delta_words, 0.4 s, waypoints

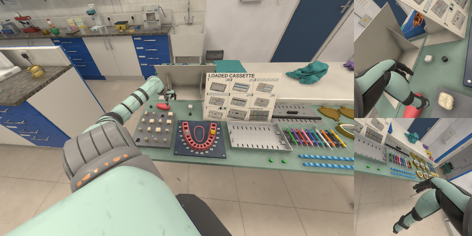R 463 389 -2, 0 100 0, 78 0 62, 81, tips 13 -10 103, 18 89 104, 3 90 105. L -66 532 634, 0 100 -1, -63 -1 -78, 44, tips 13 -1 104, 13 -77 105, 5 -37 62. Base. Head 52 45. Camera 1430, -4 74 68, 100 5 0

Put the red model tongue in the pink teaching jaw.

R near 1 tipaway 0 L left 53 down 13 away 46 ccw 17 close 1t500500500i500500500m500500500 B500500500 E500500
